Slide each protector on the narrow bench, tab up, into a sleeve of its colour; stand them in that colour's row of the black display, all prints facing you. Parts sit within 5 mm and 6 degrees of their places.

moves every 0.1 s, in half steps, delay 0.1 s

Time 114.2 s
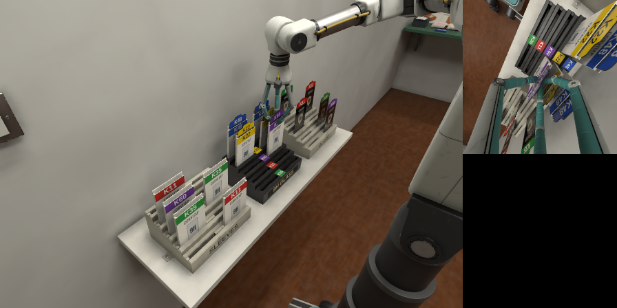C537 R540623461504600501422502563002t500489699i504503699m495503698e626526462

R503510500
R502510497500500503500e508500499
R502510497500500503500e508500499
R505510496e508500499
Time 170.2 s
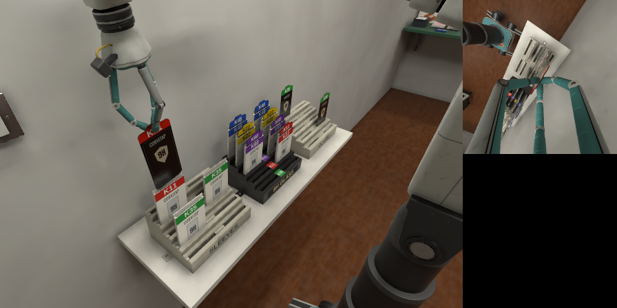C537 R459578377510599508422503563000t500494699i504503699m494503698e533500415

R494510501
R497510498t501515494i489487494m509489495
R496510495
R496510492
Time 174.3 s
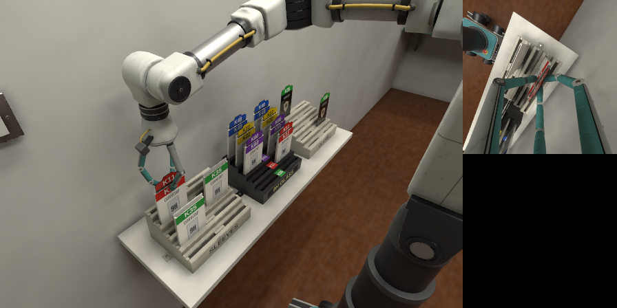C537 R461624380500600500423501564012t500488700i511507699m489506700e538526425

Rt500500499i496497500m500499500
Rt500499499i496497500
Ri496496500
Ri496496500
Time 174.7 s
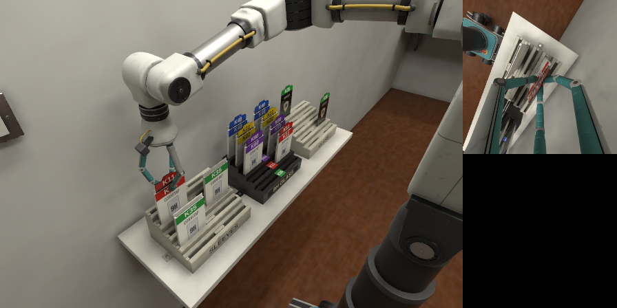C537 R461624380500600500423501564009t500487700i507505700m490506700e537526425

Ri499498500m501500500
Rt500506498i493495496m508496497
R500492497t500511496i487492493m514492494
R500478497t500514495i484489492m516490493
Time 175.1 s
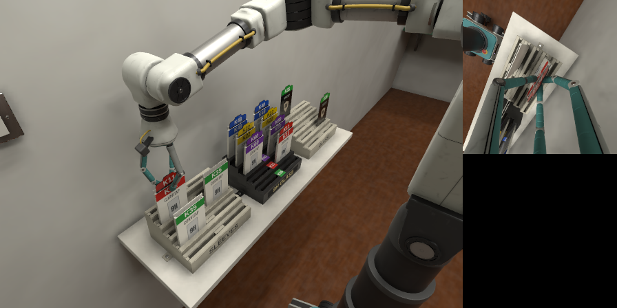C537 R461624380500600500423501564004t500488699i504504699m493504698e537526425

R500462497
R502450497e502468504
R502442497
R502432497
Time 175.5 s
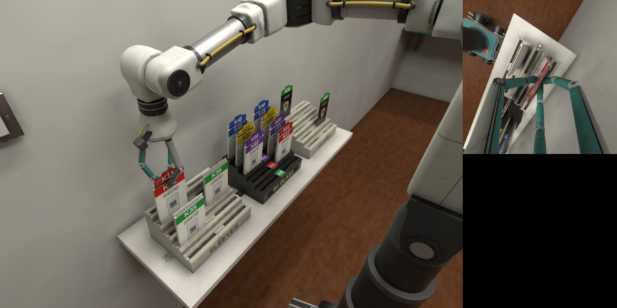C537 R461618380500600500423500564002t500489699i503504699m495504698e538522426

R503418500
R506394502
R517376510e517428518
R533368520501500498500e531424528
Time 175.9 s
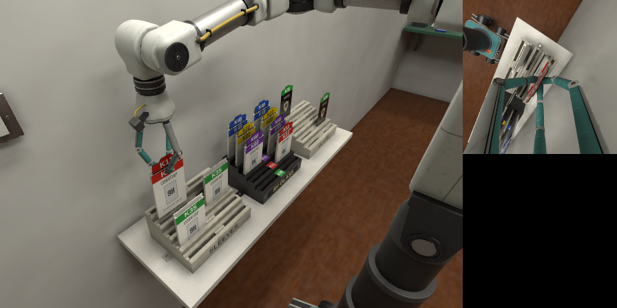C537 R462602381500600500423500564002t500489699i503504699m495504698e540513428

R552376534e549426542
R570390550502500497500
R586410562
R599430572501500496500
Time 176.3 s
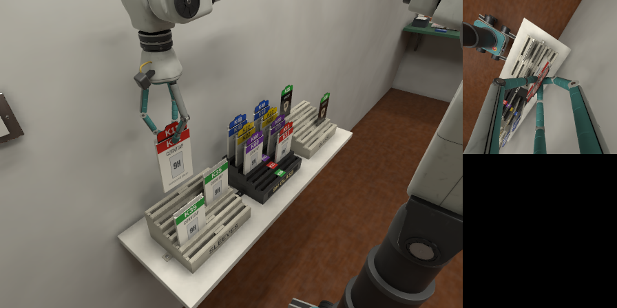C537 R470586387500600501423500564002t500489699i503504699m495504698e549502436

R608450576502502494500
R613466580e605476569
R614478581502500494500
R614486581502500494500
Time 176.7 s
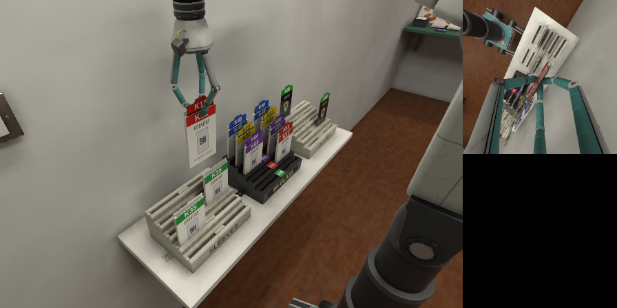C537 R489577402502600501424501565002t500489699i503503699m495504698e566498448

R614494581
R614506581504500495500
R609526577
R603550573e611530539
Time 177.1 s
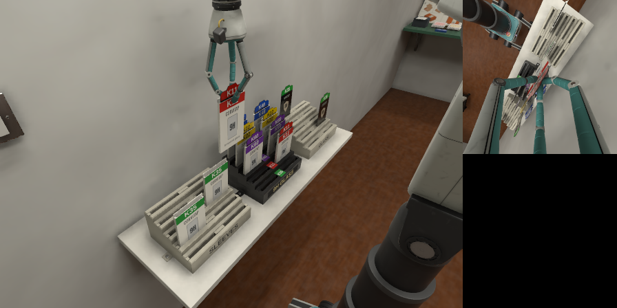C537 R505578414504600502424501565002t500489699i503503699m495504698e585499457

R590578563501500496500
R575600554501500496500
R558616539
R544628528502500497500
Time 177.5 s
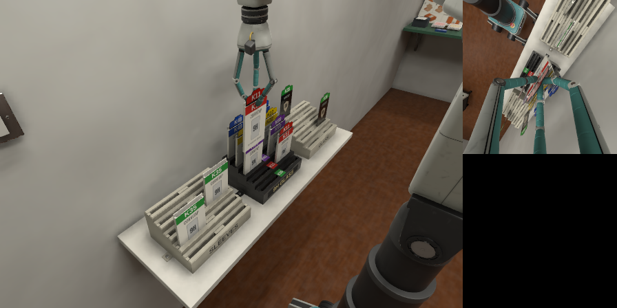C537 R520593425506600503424503565002t500489699i503503699m495504698e598507461

R531628518e526564509
R520618510e511556506
R511598506
R504576501
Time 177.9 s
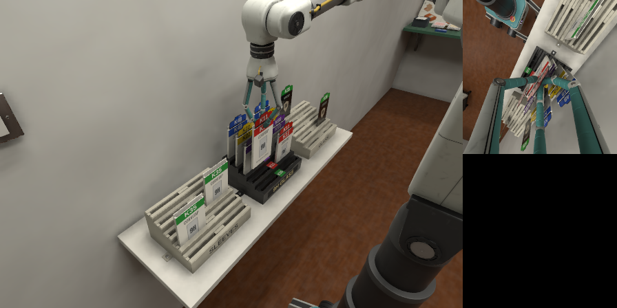C537 R524612428507600503424503565002t500489699i503503699m495504698e600516462

R502552497
R501528496
hold
hold
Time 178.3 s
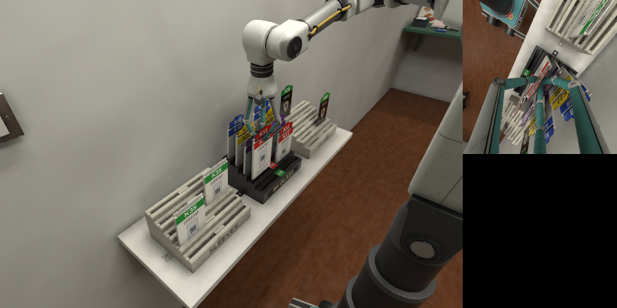C537 R525619428507600503424503565002t500489699i503503699m495504698e599520462

hold
hold
R500500497501498498500
R498504496504496498500
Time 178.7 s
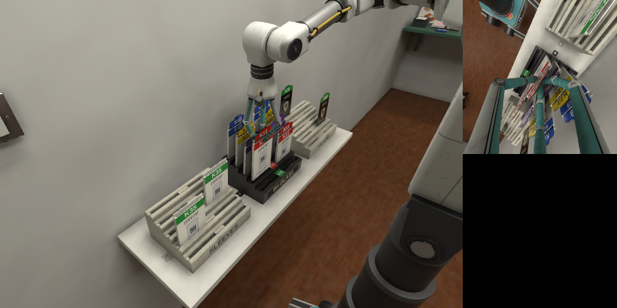C537 R525619428507600504424503564002t500489699i503503699m495504698e599520462

R496508495505494496500
R498510493
R496510492
R496510492
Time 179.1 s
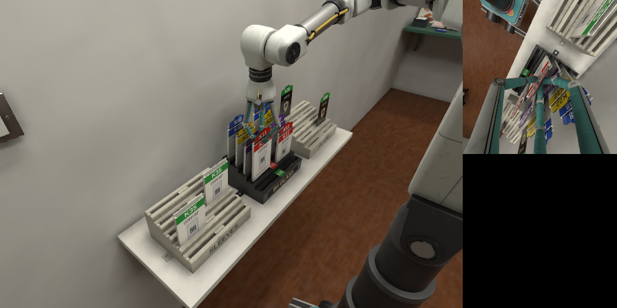C537 R524621428508599506422503563002t500489699i503503699m495504698e597521462

R496510492
R498512493
R501512496
R503512500499500502500
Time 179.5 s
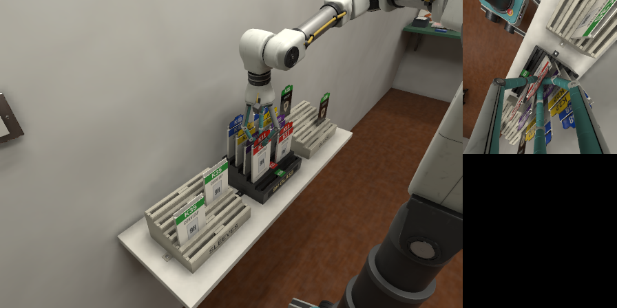C537 R524623428508599506422503562002t500489699i503503699m495504698e596522462

R506510502496500502500
R505510504
R506510505495500504500
R505510504
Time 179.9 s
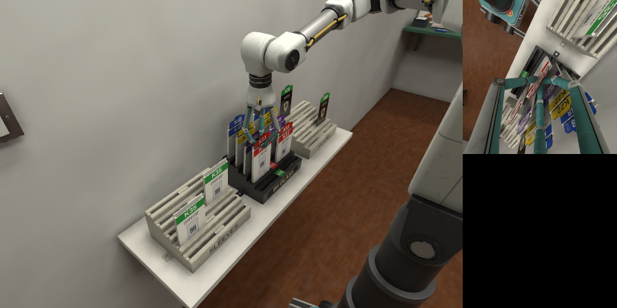C537 R524625428507600504422503562002t500489699i503503699m495504698e598523462

R506510505496500505500
R508510503
R506510502498500503500
R504510501498500503500
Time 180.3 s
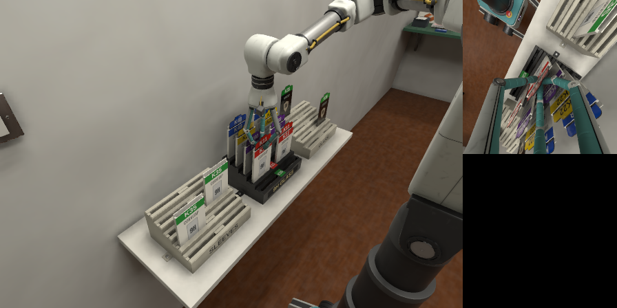C537 R525627429505600502422503562002t500489699i503503699m495504698e601525462

R504512501
R503512500
R504512498500500503500
R502512497
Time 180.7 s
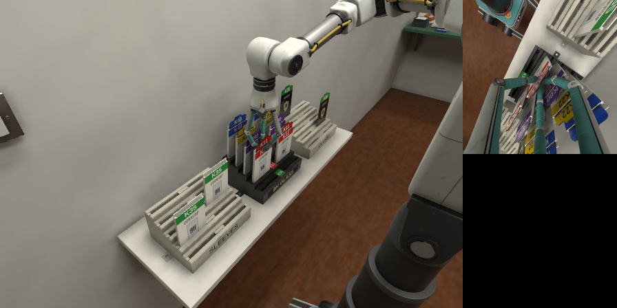C537 R526629430504600501422502562002t500489699i503503699m495504698e602526462

R504512495t500507498i493495497m507496497
R502508497t500499500i500500501m500500501
Ri501500500m499500500
R501500498t500499500i501500500m499500500
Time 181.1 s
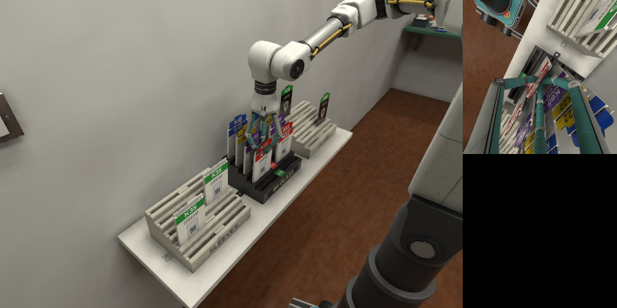C537 R526631430503600501422502562006t500486699i505505699m493505699e603527462

Rt500499500i502501499m499501499
Rt500498499i502501499m498501499
Rt500494500i510504500m494503500
R500498497t500496500m494503501
Rt500499501
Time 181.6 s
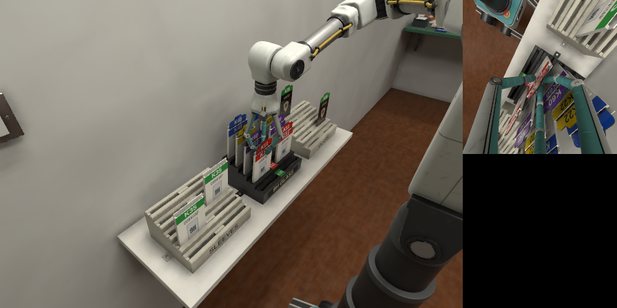C537 R526631430503600501422502562020t500481699i514509699m487508699e603527462

Rm498501501
R500484497t500501500e506486502
R500466497t500501500
R500434497m499500500
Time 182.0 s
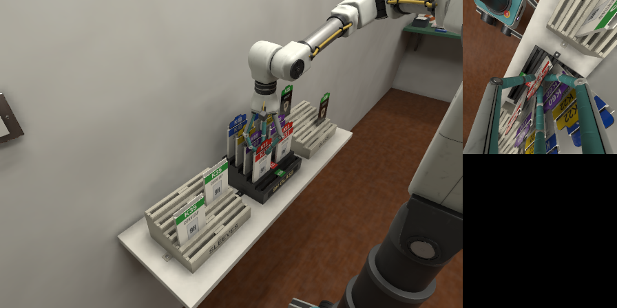C537 R526629430503600501422502562021t500483699i515509699m486508699e603526462

R501406498
R508388516
R517386540
R530402573498500499500e573452503
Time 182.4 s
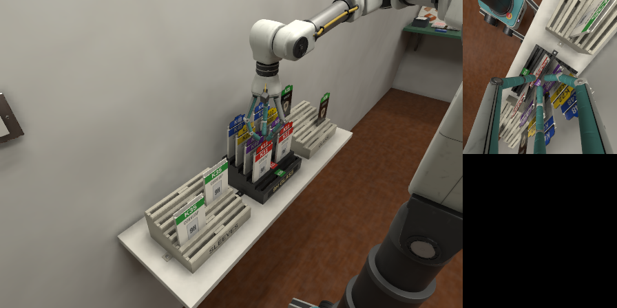C537 R527612434503600502422501562021t500483700i515509699m485508699e608519463

R538424599497502500500e583460500
R545446617496502499500
R549464625
R549476627498502499500
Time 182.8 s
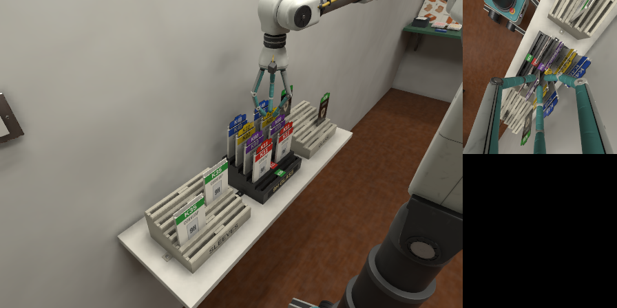C537 R533604450503600499422502563021t500483700i515509699m485508699e620513463

R551484629498502499500
R551488631498502499500e550498493
R551492631498502499500
R551492631
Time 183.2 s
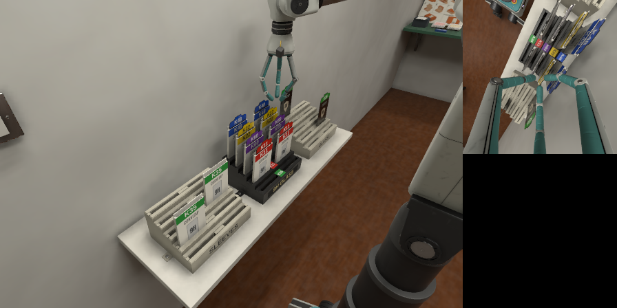C537 R542602474503600497423504564021t500483700i515509699m485508699e629513462

R550494630500502500500
R553494630
R553498630500500500500e502504501
R550502620e493500502
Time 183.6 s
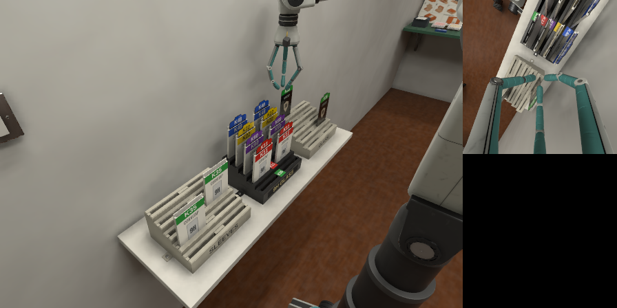C537 R549602492503600497423504564021t500483700i515509699m485508699e632514462

R542508607
R531514581
R522520554
R513516530
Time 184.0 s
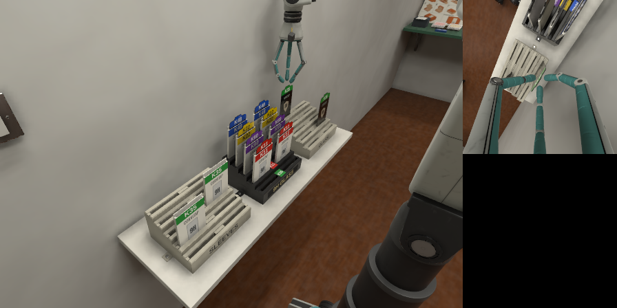C537 R555604508503600496423505564021t500483700i515509699m485508699e630515462

hold
R503502502
hold
hold
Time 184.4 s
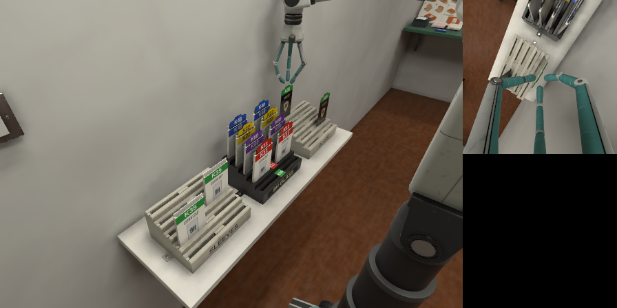C537 R556606510503600497423504564021t500483700i515509699m485508699e630515462

hold
R498514496
R498528496500502497500
R499538494
R502538494t500503500i499499500m502499500
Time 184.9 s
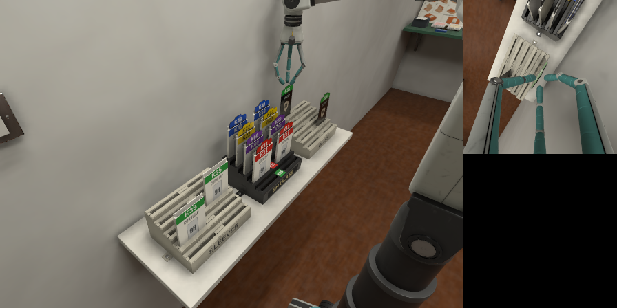C537 R556610509504600497424505564021t500483700i515509699m485508699e629517462

R502526494t500505500i497498500m504498500
R502514494502500501500t500505500
R505504494503500502500t500505500i497498500m504498500
R507500490504500505500t500505500i497498500m504498500
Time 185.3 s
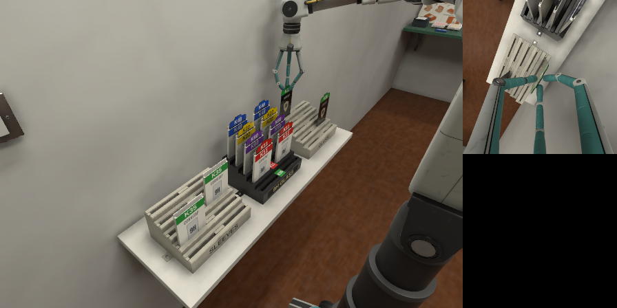C537 R556614509504600497424505565011t500489700i512507699m489506699e629518462

Rt500505500i497498500m504498500
Rt500505500i497498500m504498500
Rt500501500i496498500m504497500
Ri501500500m504496500
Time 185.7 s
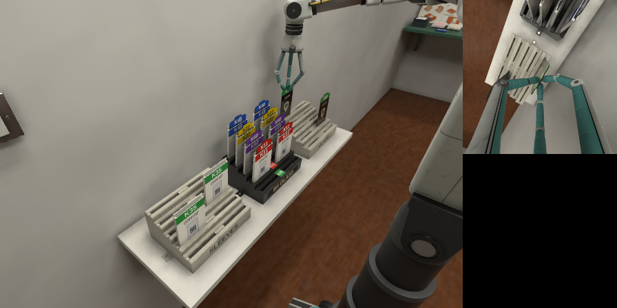C537 R557614509502600498424503565004t500493700i509505700m493505700e631518462

Rt500500499i501500500m505496499
Rt500508498i494496498m506495497
R501488496t500513496i487492495m512492494
R501474496t500516494i483490492m516489491
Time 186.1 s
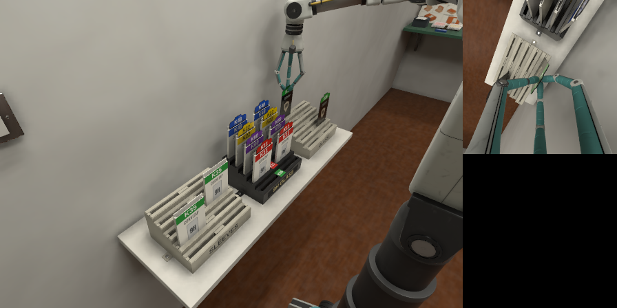C537 R557614508502600498424503565001t500493700i507505699m496504700e632518462

R501458496i485490493
R501446496
R502436497
R500426497m514489492e504478498
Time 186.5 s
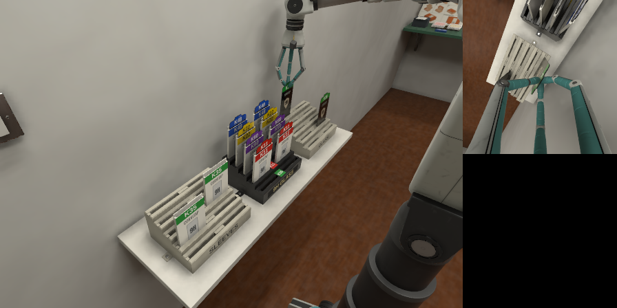C537 R557607508502600498424503565000t500495699i505504698m497504699e633516461

R499406494e504470498
R496384489501500498500e505466496
R488366479e504460495
R481358466
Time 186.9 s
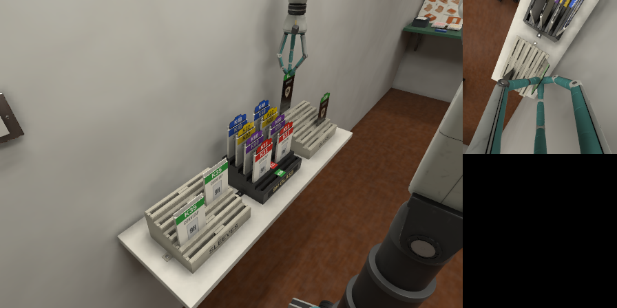C537 R556593508502600498424502565000t500495699i505504698m496504699e634511461

R470362450501500498500
R461370433502500497500
R449388414i487490493m514488492
R438410396502500497500e474460498
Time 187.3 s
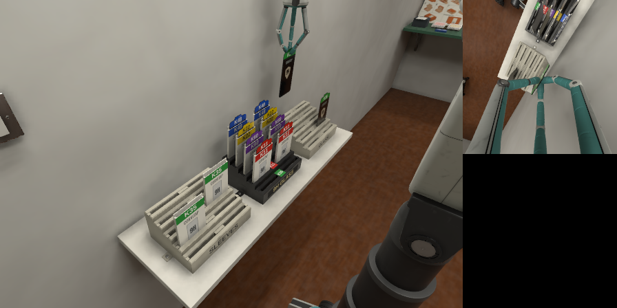C537 R551569499502600500424502565000t500495699i505504698m496504699e633505461

R431438383504500498500
R425462373504500498500
R422484368
R422498368502500497500
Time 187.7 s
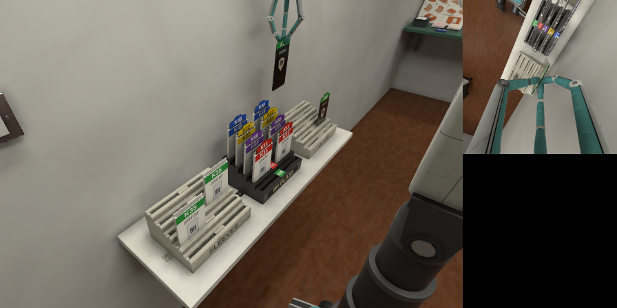C537 R539562480504600503424501565000t500495699i505504698m496504699e626499461

R420506367502500497500e436484502
R420510367i487490494m513487493e428478499
R420510367503500500500
R421510365504500498500
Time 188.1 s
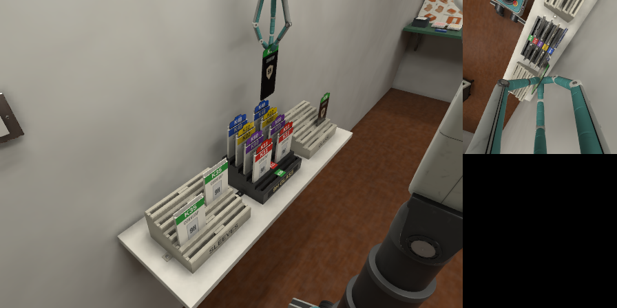C537 R528563462505600504424501565000t500494699i505504698m496504699e614496461

R422510368
R420512367e404482485
R422512368503500500500
R420510367
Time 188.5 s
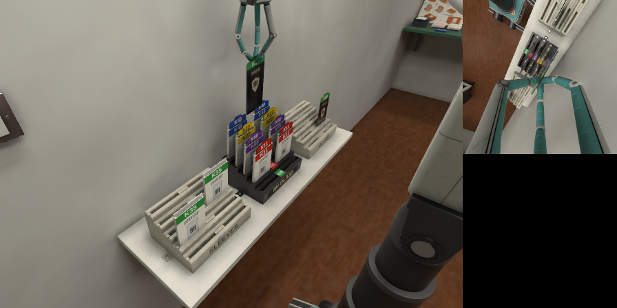C537 R515565441506600506424501565000t500494699i505504698m496504699e597492458

R421510365503500500500t499515494i488490494
R422512368e387490460
R422518368e388492453
R423524369500500500500
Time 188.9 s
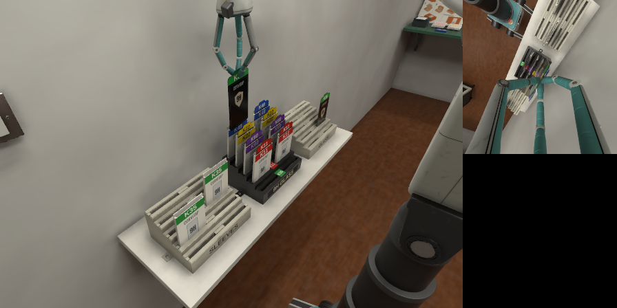C537 R501568418507599508424500565000t500494699i505504698m496504699e578490452

R427534377
R436544392
R450550417
R470548447
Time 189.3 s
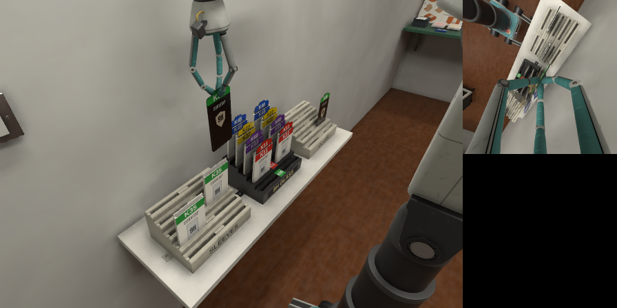C537 R490574400508599508424501565000t500494699i505504698m496504699e562492443

R484538471
R495522486
Rt499515494i489491495
hold
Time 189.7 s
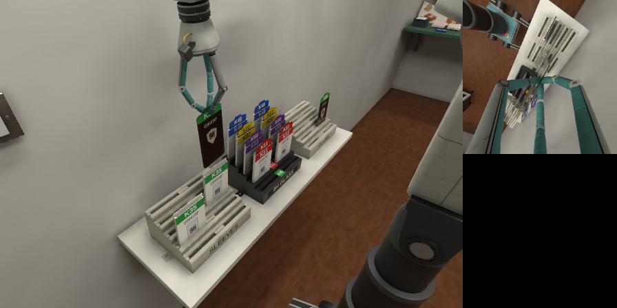C537 R488579397507599508424501565000t500494699i505504698m496504699e558495442

hold
hold
R502500497
R505502496497500498500
R505506496495500496500t499516493
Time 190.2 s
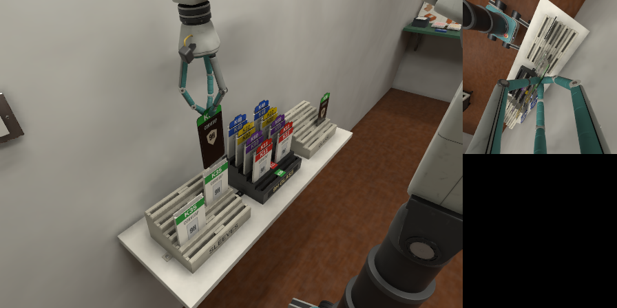C537 R488580397507599508424500565000t500495699i505504698m496504699e559495442

R502508497495500496500
R500510497
R498510499
R496508502
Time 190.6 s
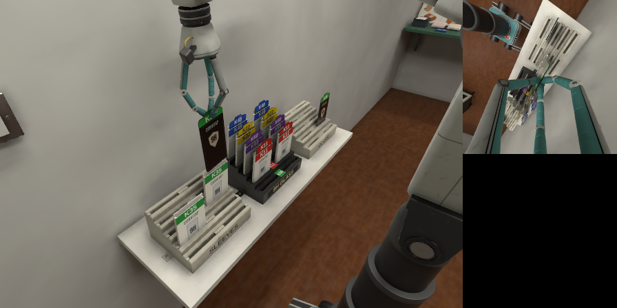C537 R489581397509599505424503565000t500495699i505504698m496504699e559497443

R493508502
R493508502
R496508499
R495508496
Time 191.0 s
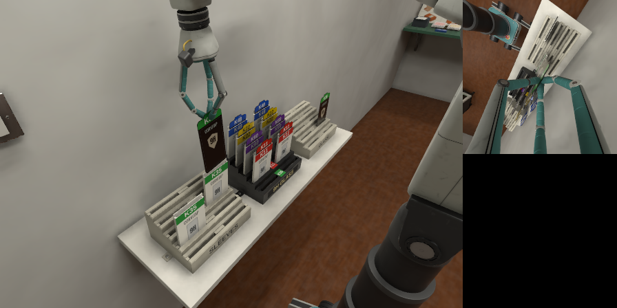C537 R488583398509599505424504565000t500495699i505504698m496504699e558498442

R498510493e495498496
R496510492e497500498
R496508492t499515493i490491495m512487493
R496508492t499515493
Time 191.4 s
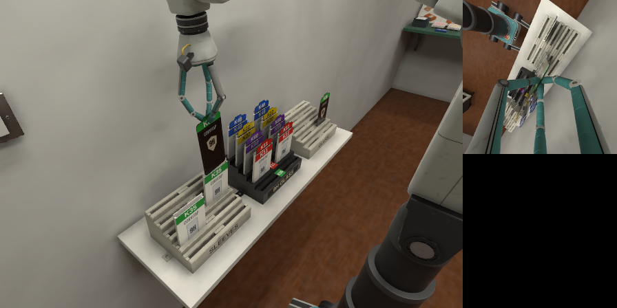C537 R487585397509599505424503565000t500495699i505504698m496504699e557498442

R498510493t499516494
R499508494t499516494
Rt499515494
R501502496t499516494
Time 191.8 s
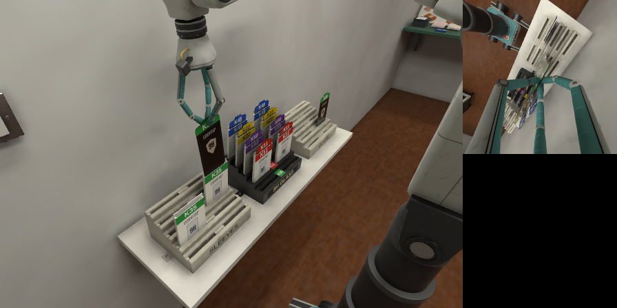C537 R487586397509599505424503565000t500494699i505504698m496504699e557499442

hold
hold
hold
R509510504495500504500
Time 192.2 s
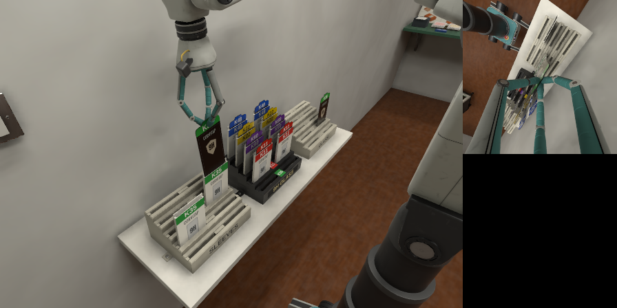C537 R487587397509599505424503565000t500494699i505504698m496504699e556499442

R518526513491502506500t499516494
R524548521487502510500t499516494
R526566522487500510500t499515494
R518590516491500508500
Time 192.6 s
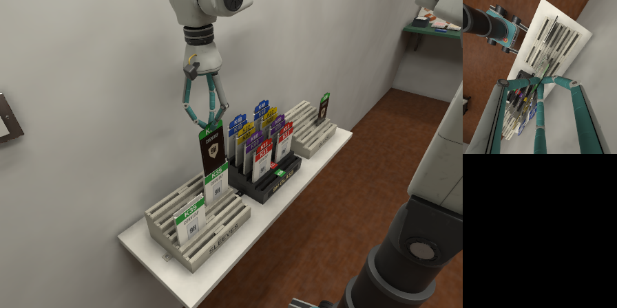C537 R490595400504600499424504565000t500494699i505504698m496504699e563504447

R510610507494500505500e511568516
R503620500e496568505
R500616497e490562500
R501594496
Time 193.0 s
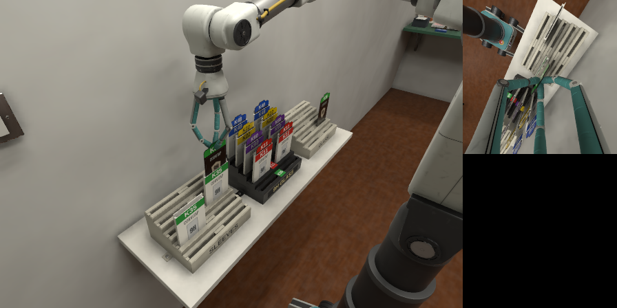C537 R490611400503600496424505565000t500494699i505504698m496504699e564514449

R501568496502500501500t499512496i493493497m509489495
R501540496t500504499i498498499m503496499
R500520497t500499500i501500500m499500500
R500508497i501501500m499501500
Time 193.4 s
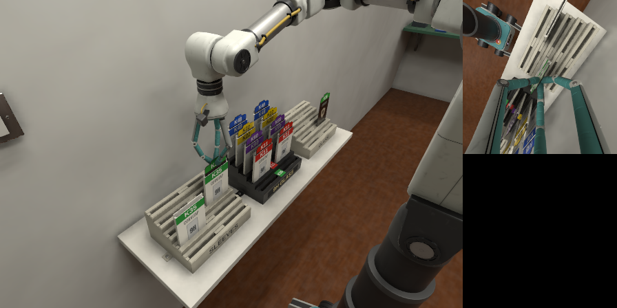C537 R490620400503600497424504565001t500493700i506505699m495504699e562519448

Rt500499500i501501500m498501500
Rt500498500i502501500
Rt500494500i506502500m494503500
Rt500492500i508503501m492503500
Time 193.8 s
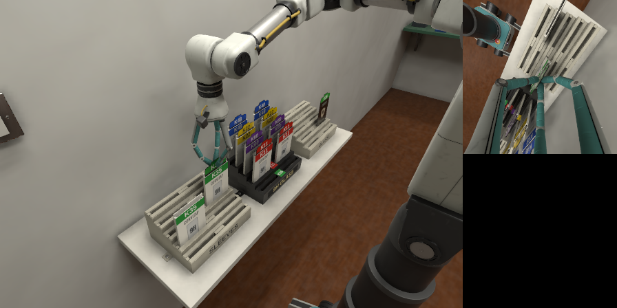C537 R490621400503600497424504565008t500489699i509506699m492506699e562519448

Ri505502501
Rm496501500
R500498497503498502500i501500500
R498502496506498505500
